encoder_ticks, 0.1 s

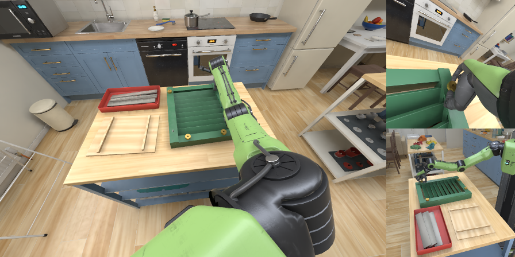R joints 49 37 56 -81 41, 605 -575 52, 0 0 -100, 43 -90 0, 14, tips 16 28 106, 19 68 107, 6 45 70, -10 41 62. Torso joints 642. Base. Head -35 52. Camera 112 -43 540, 51 -35 -79, -57 -82 0
2603,2472,2683,1123,2516,14,16,28,106,19,68,107,6,45,70,-10,41,62,642,0,0,2048,1651,2639

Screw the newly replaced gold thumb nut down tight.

2603,2472,2683,1122,2516,11,4,30,106,30,65,107,6,45,69,-10,41,61,642,0,0,2048,1652,2639
